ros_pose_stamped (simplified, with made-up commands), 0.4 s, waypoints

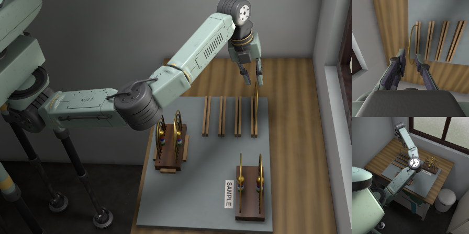R 744 377 196, 22 7 -97, -92 -32 -23, 24. Base. Camera 1046 -574 1126, -36 57 -74, 90 43 -10
pose: {position: {x: 0.7443, y: 0.3768, z: 0.1962}, orientation: {x: -0.810, y: 0.574, z: -0.070, w: 0.095}}
gripper: {position: 0.0240}
base: {forward: 0.0000, left: 0.0000, turn_left: 0.000}

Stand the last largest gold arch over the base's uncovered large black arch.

pose: {position: {x: 0.7482, y: 0.3785, z: 0.1693}, orientation: {x: -0.810, y: 0.574, z: -0.072, w: 0.099}}
